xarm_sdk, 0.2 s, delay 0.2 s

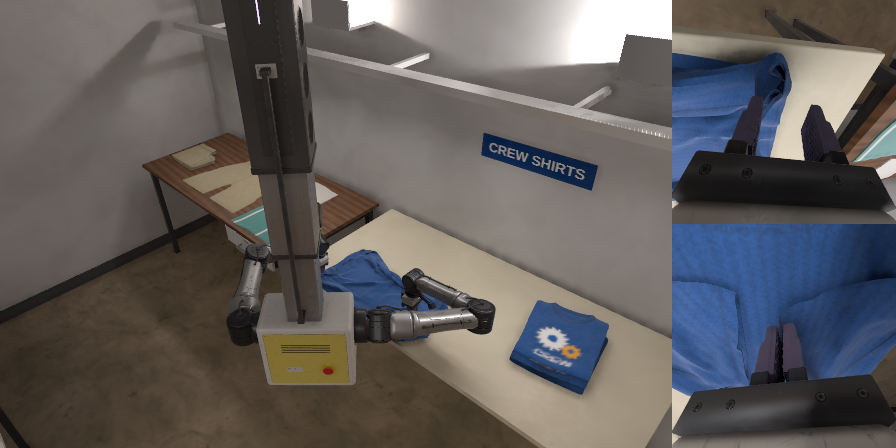R 381 -376 44, -3 2 -100, -82 57 3, 4. L 657 52 66, 18 16 -97, 70 67 24, 44. Base. Camera -1154 -232 1529, 83 8 -55, 5 -100 -7
right.set_servo_cartesian([381.1, -376.2, 44.2, 178.1, -0.2, -124.6])
right.set_gripper_position(40)
left.set_servo_cartesian([656.9, 52.1, 66.4, 166.1, 0.2, 133.9])
left.set_gripper_position(396)
base.move(0.0, 0.0, 0.0)

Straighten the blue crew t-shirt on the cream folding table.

right.set_servo_cartesian([387.9, -382.0, 43.7, 178.1, -0.2, -124.1])
right.set_gripper_position(0)
